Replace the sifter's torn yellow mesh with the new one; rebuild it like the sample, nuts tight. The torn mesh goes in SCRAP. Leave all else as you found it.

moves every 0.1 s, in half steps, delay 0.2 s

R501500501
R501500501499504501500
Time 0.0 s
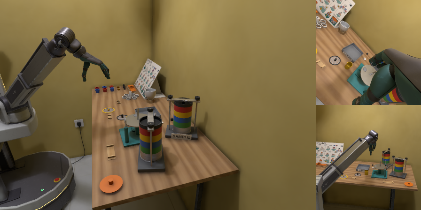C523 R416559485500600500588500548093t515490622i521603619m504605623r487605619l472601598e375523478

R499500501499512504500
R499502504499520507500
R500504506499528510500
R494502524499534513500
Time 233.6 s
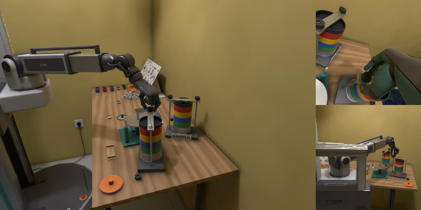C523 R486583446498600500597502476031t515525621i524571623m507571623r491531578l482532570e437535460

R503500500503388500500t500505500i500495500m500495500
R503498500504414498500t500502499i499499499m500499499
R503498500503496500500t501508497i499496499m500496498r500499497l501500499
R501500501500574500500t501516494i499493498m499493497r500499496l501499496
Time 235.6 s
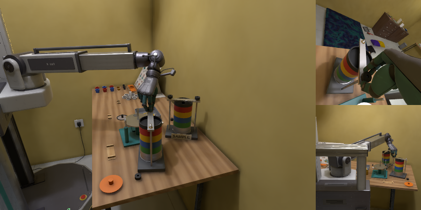C523 R487583446500600500468500405023t514529622i524567623m506567623r492529569l483530559e470535477

R501500501500390500500t500496500i500505499m500505500r500501503l500500502
R500500500500390497500m501505500l500499505
R500500500501392499500i500502499m501502500l499501508
R501498499501392499500t501504500i500495500m501497500r499502507l499502510
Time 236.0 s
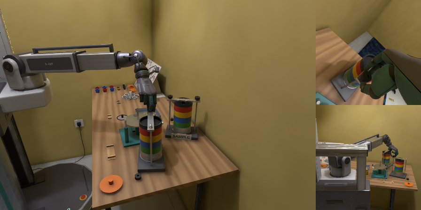C523 R486583446498600500547501412030t514525622i524571623m506571623r492529571l483530560e449535475

R501498499501390499500t501506500m500495500
R501498499501390499500i500493500m500495500
R501500499503390500500t500505500m500495500
R503500500504418498500t500501500i500499500m500497500
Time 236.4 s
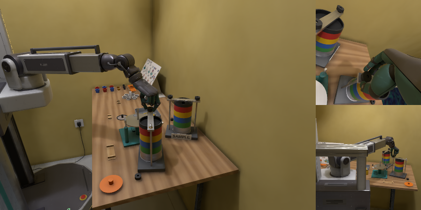C523 R486583446498600499596501473024t515528622i524567623m507568623r491532578l482532570e436535461

R503500500503498497500t500507498i499497500m500497499r500499498l501500499
R501500501500572500500t501514495i499494499m500495498r500499496l501500497
R502500504500604500500t501518493i498492498m499494497l502499496
R504500504500610500500i498490497m499493497r500499496l502499496
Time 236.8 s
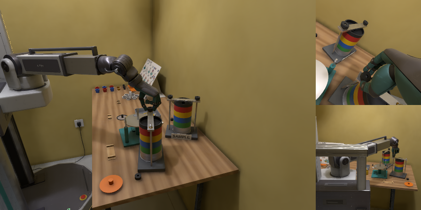C523 R486583445499600500600501501022t515530622i524566623m506566623r491531578l482532570e436535449

R504498504499610499500t503516494r500499496l502500496
R503498503497610500500r500499496l501499496
R503498503497610500500i499491498r500499496l501499496
R504498501497612500500r500499496l501499496
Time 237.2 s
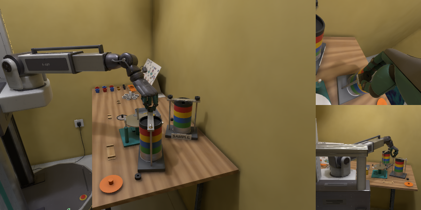C523 R486584446500600501570501429020t514531621i524566623m506566622r491530574l483531564e439535467

R504498501499612501500r500499496
R504498501499610501500t502510497i499494499m500495499r500500498l500500499
R504498501499610501500t500502500i500499500m500499500r500500501l500500502
R504496501497598503500t500499500i500501500m500501500r500501502
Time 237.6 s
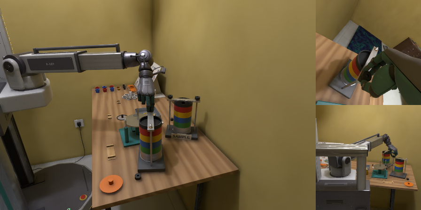C523 R486584446500600501496501400019t514531621i524566623m506566622r492529570l484530560e456535477

R501498501499558504500
R501498501i499501500m500501500
Rt501499500i499501500
Rt501497500i500503500m500503500
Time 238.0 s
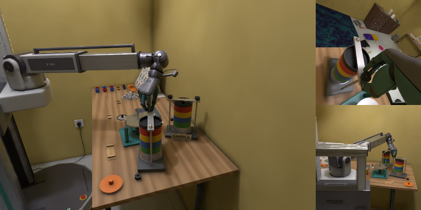C523 R486583446500600500444500417023t514529622i524568623m506568623r492530572l484530562e474535475

Ri500503500
hold
R501500501500486500500t500497500r500500503l499501504
R500500503500450500500r500501503
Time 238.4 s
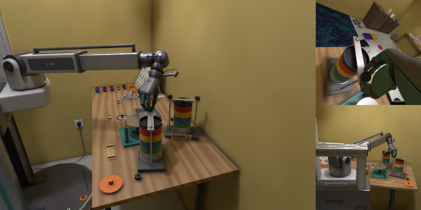C523 R487583446499600500444500417029t515527622i524571623m506570623r492530572l484530562e475535475

R499500501501418499500m501500500r500501503l500501504
R499500501501406499500r500501503l500501503
R499498501499404499500l500501503
R499498501499402499500
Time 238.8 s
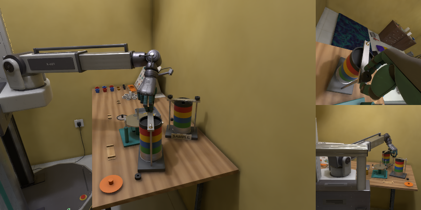C523 R487583446499600501483501401031t514525622i524571623m506571623r492531575l483531566e466535477

R499500501501404499500r500500501l499501504
R500500500501404499500m500501500l500501502
R500498500501404499500l500501502
R500498500501404499500
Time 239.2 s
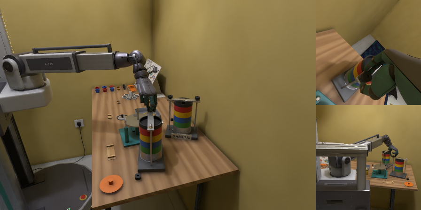C523 R486584446499600501552501415031t514524622i524571623m507571623r492531578l482532569e447535474

R501498499500404497500t501502500i500496500m500497500
R501500499501404499500t501505500i500494500m500495500
R501500499501404499500i500494500
R503498500501404499500t500504500i500495500m500495500
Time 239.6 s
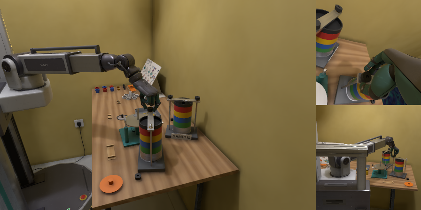C523 R486583446499600499595501470030t515525622i524570623m507570623r492531578l482532570e436535461

R503498500503434497500t500504500i500498500m499500500
R501500501503506500500t500504499i499496499m500498499r500500499
R500500503501568501500t500512496i499493498m500496498r500499496l501500498
R502500504500592500500t501517494i498490498m500491497l501499496
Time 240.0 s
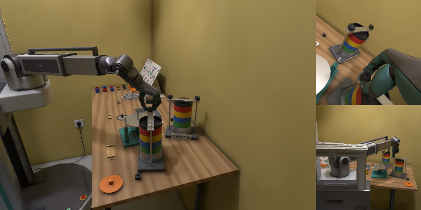C523 R486583445500600500598500522023t516528622i524565623m506567623r492531578l482532570e438535446

R503498503499596499500r500499496l502499496
R503498503499596499500t503516494i498490498m499490497r500499496l501499496
R503498503499596499500r500499496l501499496
R501498501497596500500t503517494r500499496l501499496
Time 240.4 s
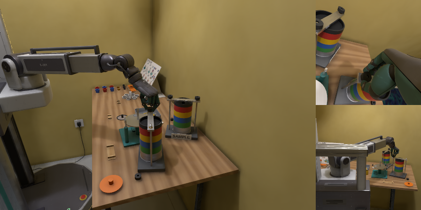C523 R486584446499600501590501457020t514530621i524564623m506566623r492530575l483531566e436535460

R501498501497596500500r500499496l501500496
R503498503499596501500r500499496l501500497
R503498503499598501500
R501498501499598501500r500499496l500500498
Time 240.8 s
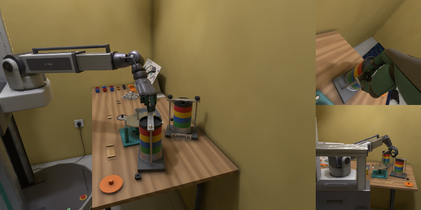C523 R486584446500600501540500408020t515530621i524564623m506566623r492529570l484530561e445535473

R503498503499596501500t502510497i499494499m500495498r500500498l500500499
R503498503500596503500t500502500i500499500m500499500r500500501l500500501
R502498504500568503500t500499500i500501500m500501500
R500498503500494503500
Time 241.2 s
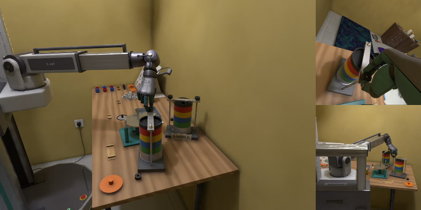C523 R487584446501600500470500405020t514530621i524565623m506566623r492528568l483530558e464535478

R500500503500432503500t501499500i500501500
R497498503500408500500t500499500i500501500m500500499
R500500503500404500500t500496500i500504500m500504500
R500500503500402500500t500495500i499506499m500505500r500501503l500501504
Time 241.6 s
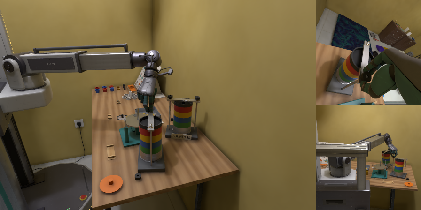C523 R487583446499600500483500402024t515528622i524567623m505568623r492528570l483530560e466535477

R500500500500402500500t500496500m501503500r499502505l499501505
R500500500501404499500i500502499
R500500500501404499500r499502504l500500505
R500498500501404499500r500501503l500500505
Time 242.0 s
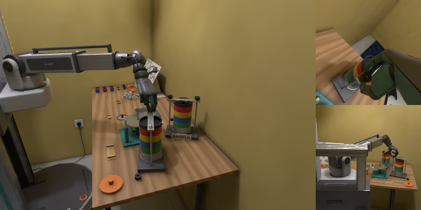C523 R486584446499600500552501415033t514524622i523572623m506572623r492530573l483531564e447535474

R501498499501404499500t501503500m500497500r500501503l500501506
R501500499501404499500t501505500i500496500m500495500
R501500499501404499500i500493500
R503498500501402499500t500504500m500495500l500501501
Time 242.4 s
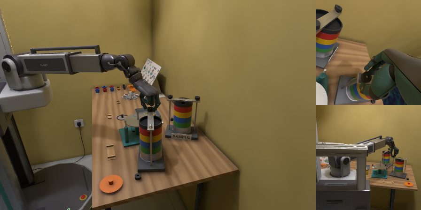C523 R486584446499600500595501469031t515525622i524572623m506570623r491531578l482531569e436535461

R503498500501432499500t500504500i500497500m500501500
R503500500503506500500t499500500m500499500
R501500501501568501500t500508498i499498500m500497499r500499498l500500499
R502500504500592500500t501514495i499494499m500492497r500499496l501499497
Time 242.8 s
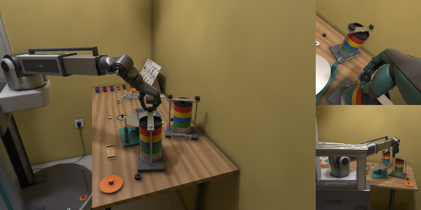C523 R486583445500600499598501522024t516528622i524566623m506567623r491532579l482532570e438535446

R502498504499596499500t503518494i499492498m499490497l502499496
R503498503499596499500t503516494m499490496r500499496l502500496
R503498503499596499500t503516494i499491498m499489496r500499496l502500496
R503498503497596500500t503517494r500499496l501499496
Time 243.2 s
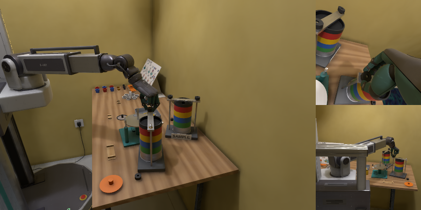C523 R486584446499600501590501457020t514530621i524565623m506566623r491531576l483531567e436535460

R503498503497598500500r500499496l501499496
R503498503497598500500r500499496l500499496
R503498503499596501500
R503498503499596501500i498491498r500499496l500500498
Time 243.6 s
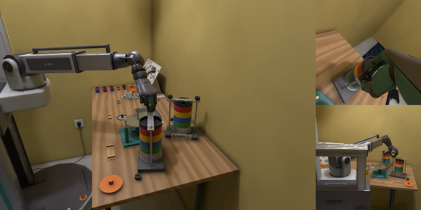C523 R486584446500600501540501408019t514531621i524565623m506565623r492530572l484530561e445536473

R504498501499598501500t502510497i499495499m500494498r500500498
R504498501499598501500t500502500i500499500m500499500r500500501l500500501
R503498503500582503500t500499500i500501500m500501500
R503498503500544503500
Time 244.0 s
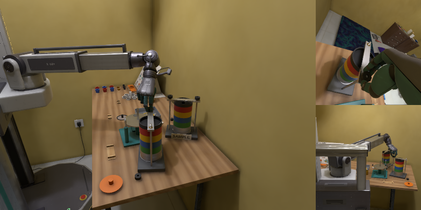C523 R486584446501600500470500405020t514530621i524565623m506566623r492529569l483530559e464536478

R501498501500514503500t501499500i500501500m500500499
Rt501499500i500501500m500500499
Rt500496500i500504500m500503500
Rm500504500
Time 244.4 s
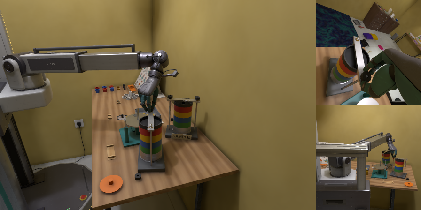C523 R487583446500600500444500417023t514529622i524567623m506568623r492529570l483530560e475535475

Ri500502500m500502500r500500501l500500501
R501496501t501499500r500501503l500501505
R501484501t501496500i500503500m500503500
R500472500r500501503
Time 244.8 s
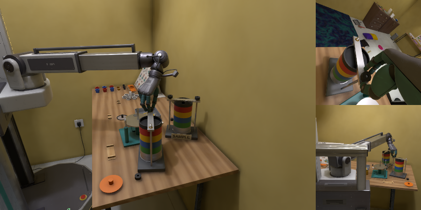C523 R487583446499600500444500417030t514525622i524570623m506571623r492529571l483530561e475535475

R496470499500496500500r500501503l500500503
R490476491500492500500i499501500r500501503
R479484479500482500500r500501503l499500503
R468490466500472500500
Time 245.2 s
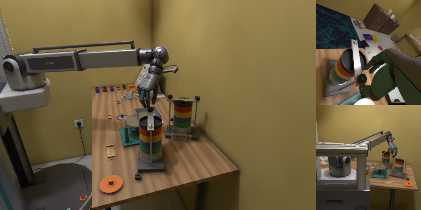C523 R486578445499600500446500416036t515522622i524573623m506574623r492530575l483531565e474531475

R464494460500466500500l499502504
R462500458500464500500
R463508457499464499500m501500500
R468516458499462499500
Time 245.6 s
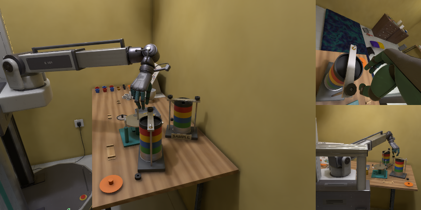C523 R479576438499600501465500406037t515522622i523574623m506574623r492531578l482532569e463529471

R472524459500462500500
R476530460500462500500
R481538461500462500500
R485544463499464499500
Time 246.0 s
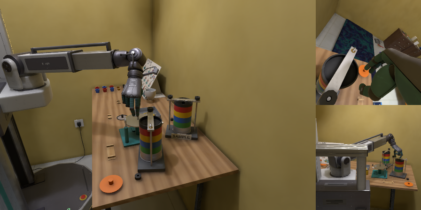C523 R472580428499600501493501400037t515522622i523574623m507574623r492531578l482532570e449532464

R489548464499464499500
R492552466500462500500
R497554468500462500500
R499558467499462499500
